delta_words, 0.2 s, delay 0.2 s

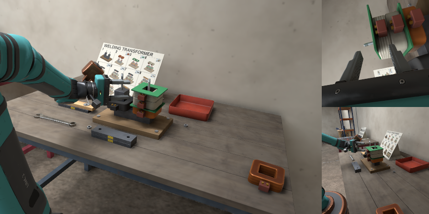R -112 334 935, 91 5 41, -6 100 2, 53. Camera 520, 3 39 92, 100 -8 0

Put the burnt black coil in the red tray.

R left 24 up 37 near 1 tipaway 9 ccw 3 tipleft 23 open 57
